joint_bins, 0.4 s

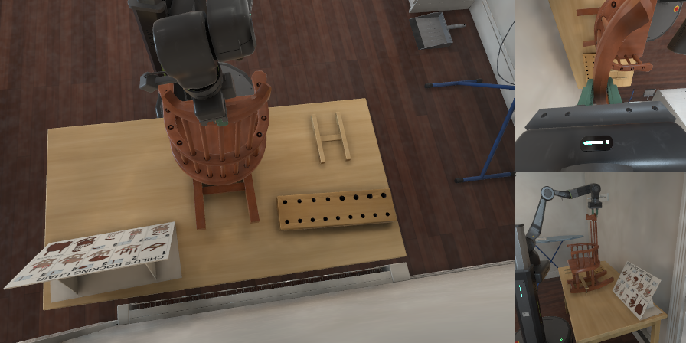R joints 77 35 40 12 104 90, 166 -564 646, 20 5 -98, -28 96 0, 23. Torso joints 539. Base. Camera 231 -891 1303, 3 32 -95, 99 12 7

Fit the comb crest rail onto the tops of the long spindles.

128 129 131 128 124 127 0 128 128 128 128
